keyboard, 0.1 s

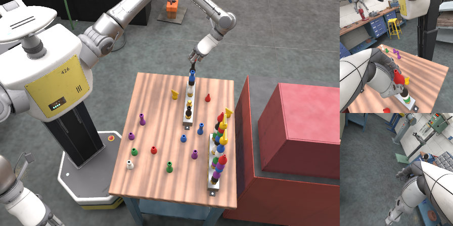R -351 820 172, 0 100 0, 73 0 -69, 104, tips 9 -10 133, 25 112 135, 7 113 135, -11 113 131. L 122 935 952, -27 94 21, 63 0 78, 24, tips 15 -30 134, 26 -71 136, 7 -70 135, -11 -47 60. Base. Camera 1196, 0 83 55, 100 0 0

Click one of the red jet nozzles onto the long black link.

L> f5 i1 x16 middle 0 0 -1
